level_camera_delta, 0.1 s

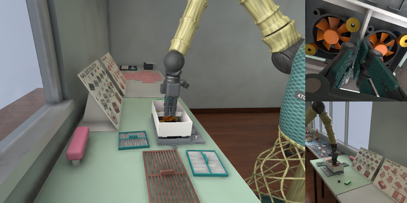R 90 332 720, 0 100 0, 11 0 -99, 3. Base. Camera 426, 1 36 93, 100 -4 0

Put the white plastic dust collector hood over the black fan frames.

R500504499500499500497 B500500500
